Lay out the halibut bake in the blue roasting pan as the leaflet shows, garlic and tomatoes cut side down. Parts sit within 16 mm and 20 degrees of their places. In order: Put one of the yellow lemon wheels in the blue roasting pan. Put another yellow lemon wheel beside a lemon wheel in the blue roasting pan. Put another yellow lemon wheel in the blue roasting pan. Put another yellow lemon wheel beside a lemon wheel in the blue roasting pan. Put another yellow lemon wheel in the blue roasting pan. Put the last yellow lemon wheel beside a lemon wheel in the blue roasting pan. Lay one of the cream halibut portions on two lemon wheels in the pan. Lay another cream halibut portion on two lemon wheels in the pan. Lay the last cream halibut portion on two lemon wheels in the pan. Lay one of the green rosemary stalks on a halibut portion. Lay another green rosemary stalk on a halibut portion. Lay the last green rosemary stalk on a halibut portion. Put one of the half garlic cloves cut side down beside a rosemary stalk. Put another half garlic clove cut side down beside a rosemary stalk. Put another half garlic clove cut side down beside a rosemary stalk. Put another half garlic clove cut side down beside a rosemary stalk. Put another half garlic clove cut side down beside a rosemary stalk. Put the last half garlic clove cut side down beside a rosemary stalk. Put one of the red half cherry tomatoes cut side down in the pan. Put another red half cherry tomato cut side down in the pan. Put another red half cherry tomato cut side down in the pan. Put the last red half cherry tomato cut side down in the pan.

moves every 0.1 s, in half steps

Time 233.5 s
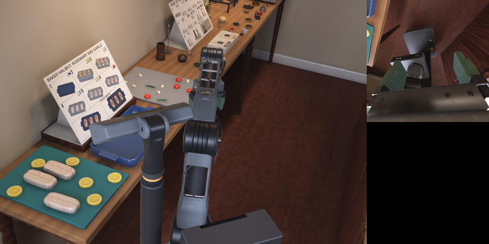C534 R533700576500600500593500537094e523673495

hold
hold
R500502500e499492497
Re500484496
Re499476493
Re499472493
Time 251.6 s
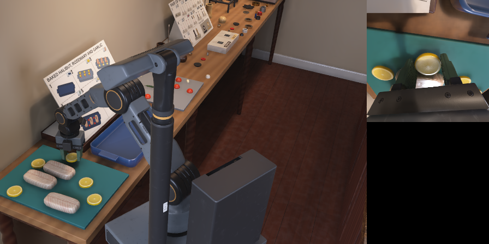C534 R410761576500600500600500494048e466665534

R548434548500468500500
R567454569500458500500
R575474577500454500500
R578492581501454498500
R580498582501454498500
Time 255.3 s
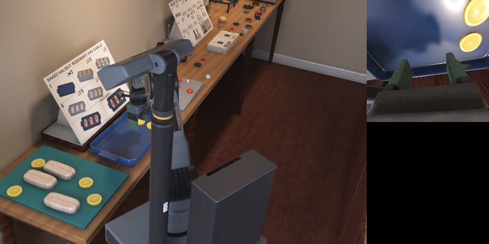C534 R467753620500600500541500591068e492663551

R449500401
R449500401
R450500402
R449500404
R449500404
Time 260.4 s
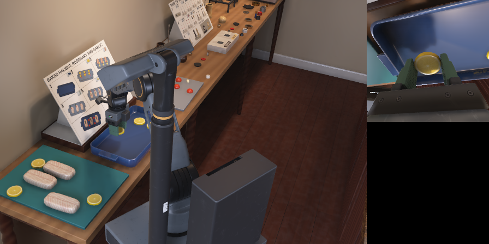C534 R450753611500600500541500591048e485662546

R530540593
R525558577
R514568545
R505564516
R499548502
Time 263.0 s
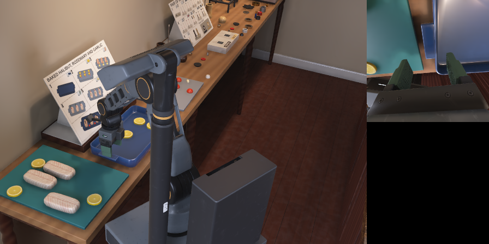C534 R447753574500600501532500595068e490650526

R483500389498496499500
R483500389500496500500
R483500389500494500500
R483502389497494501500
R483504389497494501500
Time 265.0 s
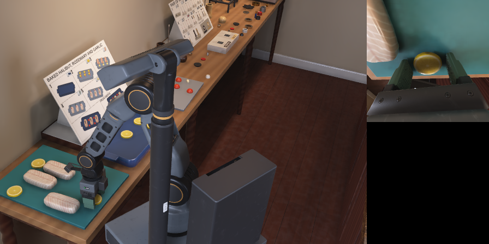C534 R439769526500600500525500597068e483649511

R500500500500500500477
R500500500
hold
hold
hold
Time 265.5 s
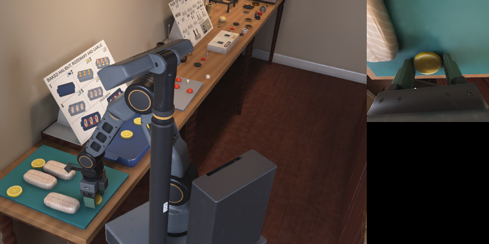C534 R439769526500600500525500597053e483648511

hold
hold
hold
hold
R500500500500500500495
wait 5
R500470500
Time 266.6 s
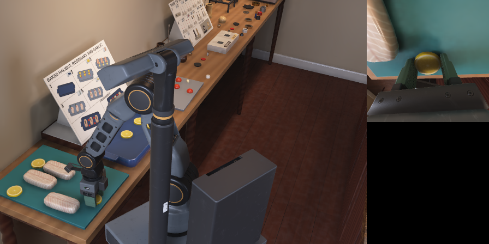C534 R439769526500600500525500597048e483649511

R501442507
R511428532
R520436563500504500500
R525456588500506500500
R530476602500506500500
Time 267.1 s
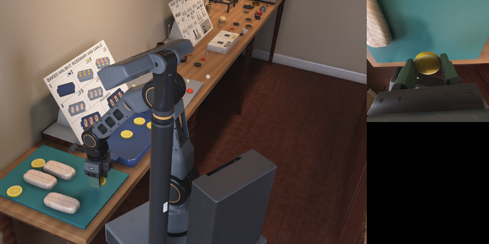C534 R442754537499600500527501596048e497645509

R532490607501504498500
R533496610501506498500
R534500608503506499500
R533502610503506499500
R533502610
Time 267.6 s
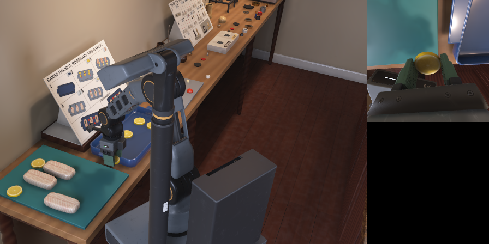C534 R451753564500600500532501595048e495647518

R535502611501504498500
R535502609501506498500
R533502610500506500500
R533502610502506501500
R533504610503506499500
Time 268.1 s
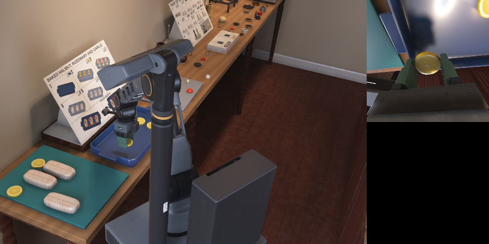C534 R460753592499600499536501593048e493652533

R534508608503506499500
R532516607500506500500
R531538600500506500500
R525558584
R515568552503504499500
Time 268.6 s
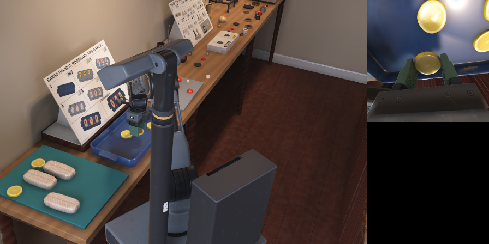C534 R469760618500600499540501592048e492663551

R505566521
R501552503
R500532500500500500514
R500516500
hold
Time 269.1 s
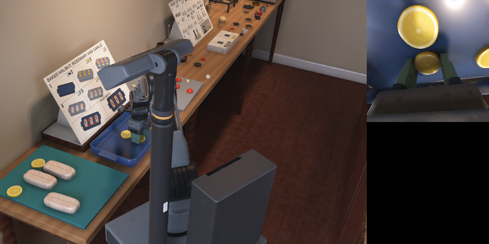C534 R470771621500600500541500591048e491669557

hold
R500500500
hold
hold
hold
R500472500
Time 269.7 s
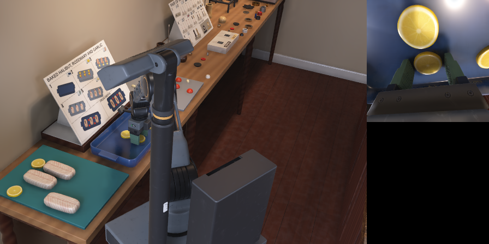C534 R470771621500600500541500591062e491669557

R496444498500498500506
R480424481500494500500
R460428463500490500500
R440446446500486500500
R425468434500484500500
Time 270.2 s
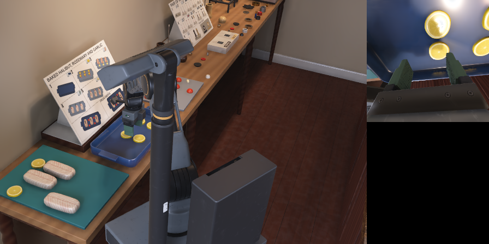C534 R462755614500600500535500594068e490660547

R420486427498484499500
R418494426500484500500
R420498427500484500500
R418500426499484502500
R418500426497484501500
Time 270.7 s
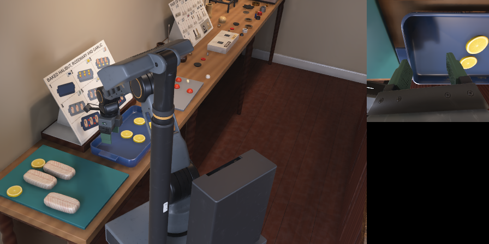C534 R441753595500600500521500598068e483657538

R418500426500484500500
R418500426500484500500
R418500426499486502500
R417500428499486502500
R420500427499484502500
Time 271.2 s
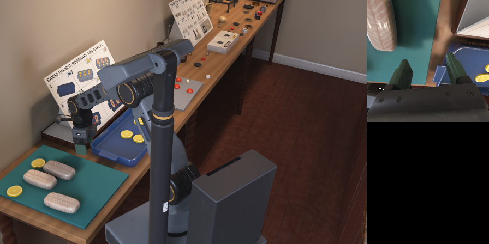C534 R419753576500600500508500600068e474658531

R418500426500484500500
R418500426500484500500
R418500426500484500500
R420500427497484501500
R420500427497484501500
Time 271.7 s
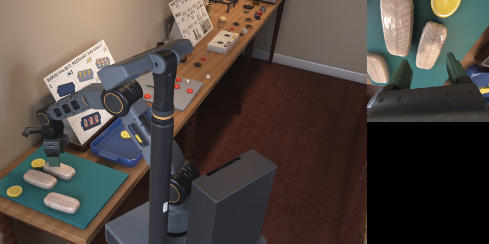C534 R397753557501600500493500600068e464662524

R417500428499484502500
R417502428500484500500
R418504426500484500500
R420510427499486502500
R425516431499486502500
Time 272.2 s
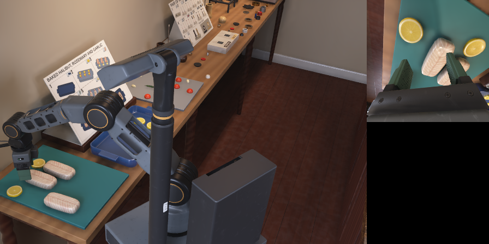C534 R376754538501600500479500598068e451672518

R444532450499488502500
R468542471500492500500
R489530490
R496512498
R501500503499500502500
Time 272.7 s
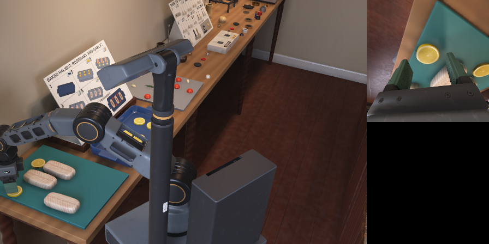C534 R367761531501600500473500596068e444680515

hold
hold
R501522498
R503542499
R503546499
